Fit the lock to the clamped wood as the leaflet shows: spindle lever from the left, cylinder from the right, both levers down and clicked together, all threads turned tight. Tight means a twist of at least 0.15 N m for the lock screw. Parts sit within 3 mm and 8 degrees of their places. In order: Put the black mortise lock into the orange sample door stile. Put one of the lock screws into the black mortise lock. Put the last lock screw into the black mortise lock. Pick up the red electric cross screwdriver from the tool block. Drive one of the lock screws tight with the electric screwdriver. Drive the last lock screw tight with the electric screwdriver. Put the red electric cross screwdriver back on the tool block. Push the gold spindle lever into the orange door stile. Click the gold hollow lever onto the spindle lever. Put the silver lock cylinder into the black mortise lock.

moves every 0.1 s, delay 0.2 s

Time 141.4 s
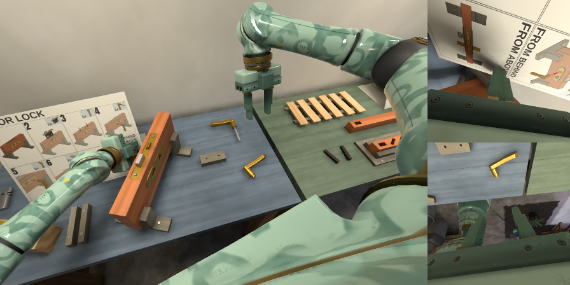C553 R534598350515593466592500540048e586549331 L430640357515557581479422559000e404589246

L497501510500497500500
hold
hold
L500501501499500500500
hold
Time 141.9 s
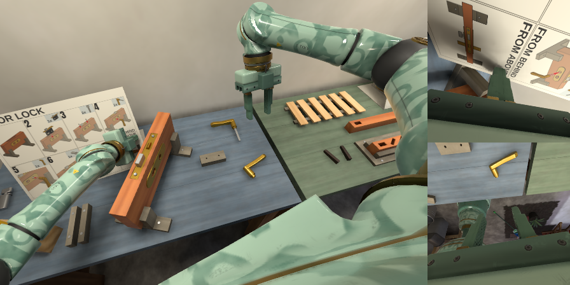C553 R534598350515593466592500540048e586549331 L428640363510556582475422557000e409589250

hold
hold
L499496493
L498490485500500500510
L495481478500500500507
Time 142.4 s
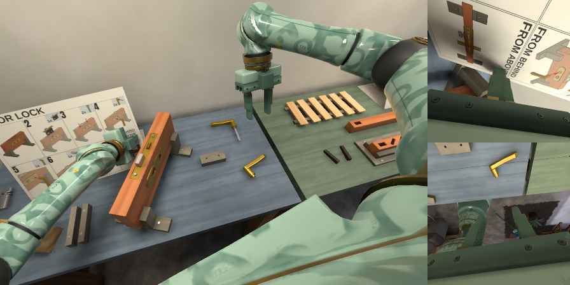C553 R534598350515593466592500540048e586549331 L428640363510557582475422557000e409589251

L492475474500500500520
L482464477
L475455482500500500538
L480445490
L493441497
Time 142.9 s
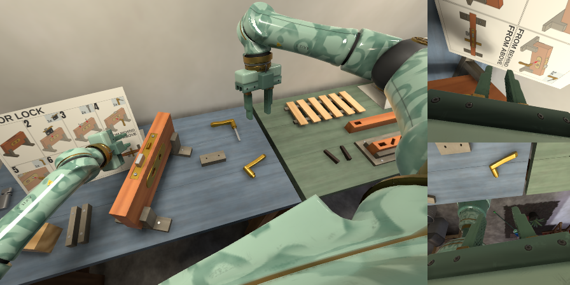C553 R534598350515593465592500540048e586549331 L424629352509557582476422558030e398589239

L510443505
L522449511
L522462511
L515476508
L507489503
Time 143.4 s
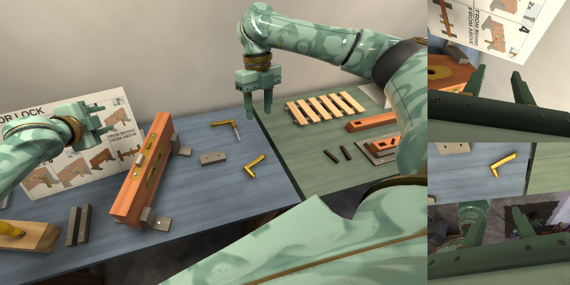C553 R534598350515593465592500540048e587549331 L422603351509557582476422558047e390578241

L502496501
hold
hold
hold
B500499495
B501498487
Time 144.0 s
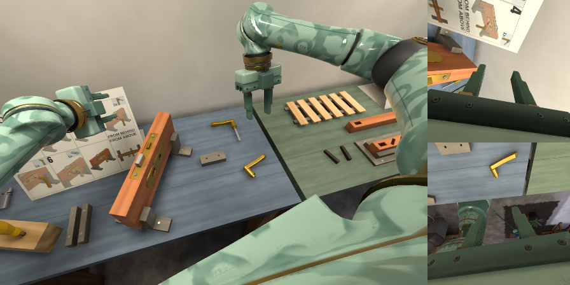C553 R534598349515593465592500540048e586549331 L427594354509557581476422558047e391576245

B501496478
B501495469
B502494460
B502492452
B502491445
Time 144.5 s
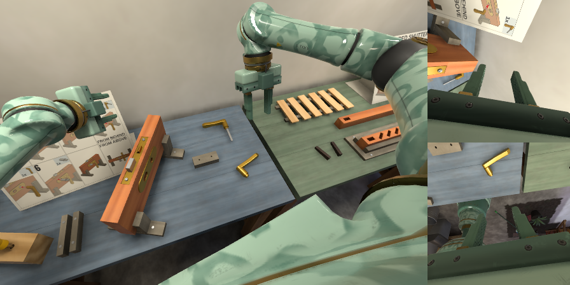C553 R534598349515593465592500540048e587549331 L427594354509557581476422558047e391576245

B502490438
L501499499 B503489432
B503488427
B503487424
B503487421
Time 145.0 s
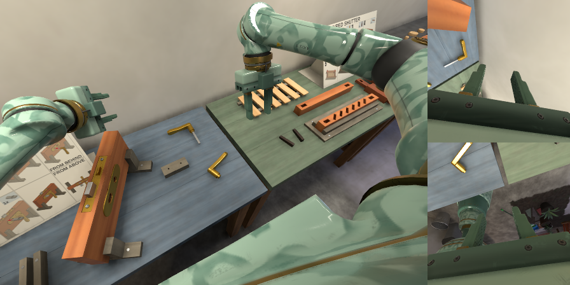C553 R534598350515593466592500540048e587549331 L427594354509557581476422558047e391576245

B503487419
B503487419
B503487419
B503487420
B502487423
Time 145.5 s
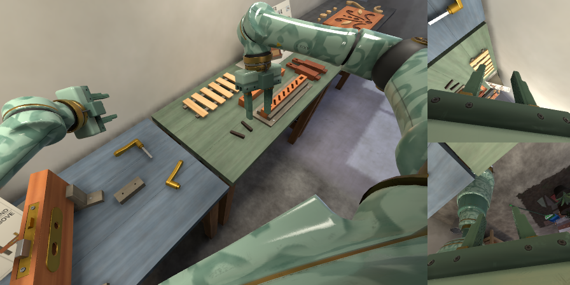C553 R534598349515593465592500540048e590549328 L427594354509557581476422558047e392576249

B502488427
B503489432
B503490437
B502491444
B502492451
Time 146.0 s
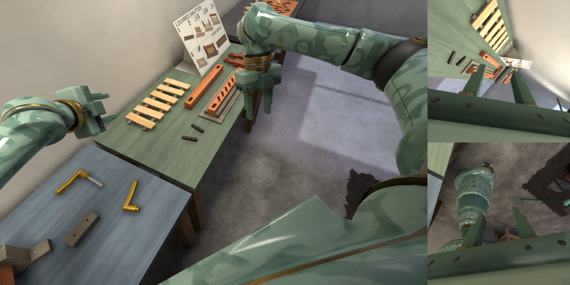C553 R534598350515593465592500540048e586549331 L427594354509557581476422558047e391576245

B502493459
B501494467
B501496476
B501498485
hold
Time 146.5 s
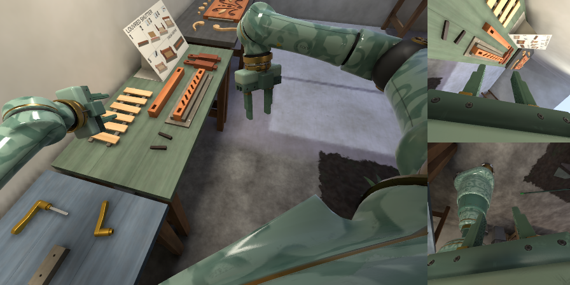C553 R534598349515593465592500540048e586549330 L427594354509557581476422558047e391576245

hold
hold
hold
hold
R500501500 L500501500
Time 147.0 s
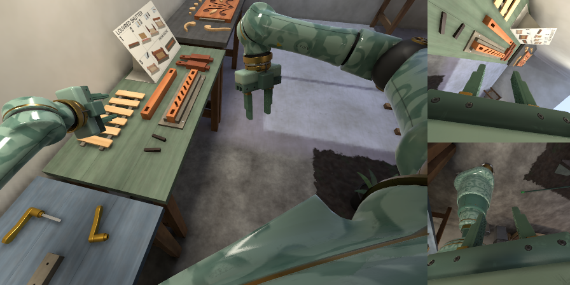C553 R534598349515593466592500540048e587549331 L427594354509557581476422558047e391576245

R500506500e500505501 L500506500e499506501
R500513499e501510502 L500513499e498513501
R500518500e501516502 L500519500e498520501
R500522500e501519503 L500523500e498522501
R500526500e501522503 L500526500e498524501
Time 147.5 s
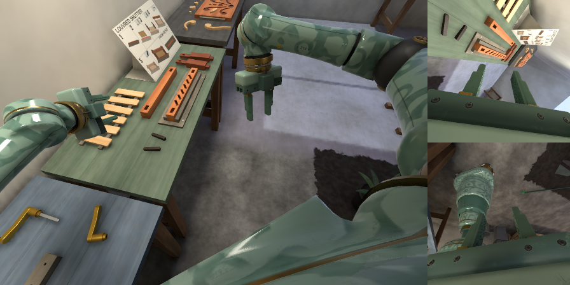C553 R534599349515593465592500540048e587547330 L427595353509557581476422558047e391575245

R500524500e501522503 L499524500e498524501
R500521500e501521503 L500521500e498523502
R500520499500500500500e501520503 L500520499e497522502
R500519499e501519503 L500519499e497522503
R500519500e501519503 L500519500499500500500e497522503
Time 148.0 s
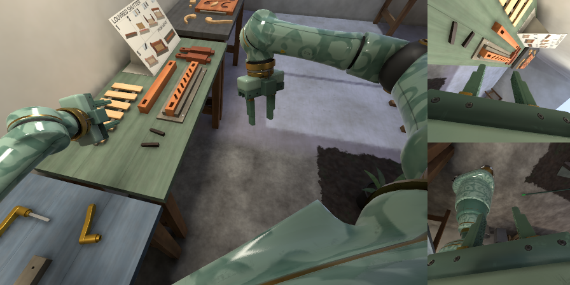C553 R535601346515593465592500540048e589549329 L429597351509557581476422558047e391578243

R500520500e501520503 L500520500e497522503
R500520500e501520503 L501521500e497523502
R500518500e501519503 L500519500e497523502
R501518499e501519503 L500518500e496522502
R501520499e502520503 L501519499e496522502
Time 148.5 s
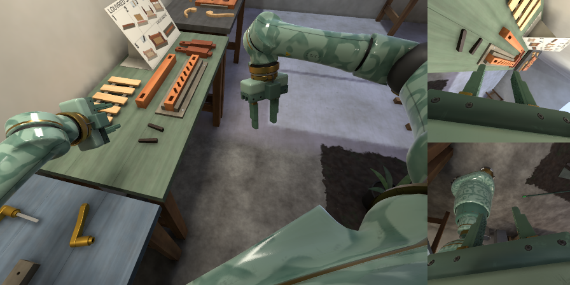C553 R537601342515593465592500540048e592547327 L431597347509558581476423558047e392578240

R500520500e501521504 L501520499e496523502
R500519500e501520504 L500519500e496523502
R500519499e502519504 L499518500e496523502
R501517499e502519504 L500516499501500500500e496522503
R501513499e502517504 L501512499e495520504
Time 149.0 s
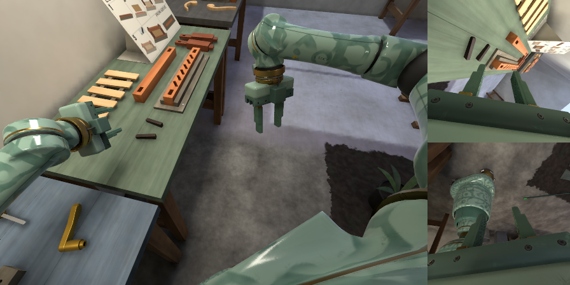C553 R539600338515593465592500540048e595547324 L433596343509558581476423558047e392579237

R500507499e502511503 L500506499e496513504
hold
R500499499 L501498499
hold
hold
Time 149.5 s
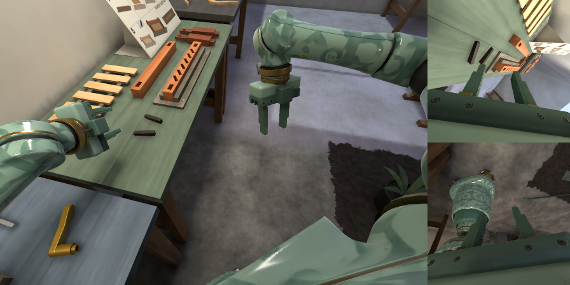C553 R541597335515593465592500540048e598546322 L434593339509557581476422558047e391579236

hold
L493501494496502500500
L484502487491505500500
L469504477484510500500
L457505468478514500500
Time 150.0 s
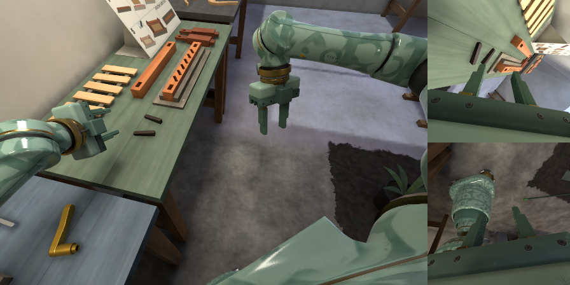C553 R541598335515592465592500540048e597546323 L433593339510559580476423560047e390578235

L450504463475516500500
L449504460474516499500
L448505459476516499500
L447507459478515499500
L447511460480513499500
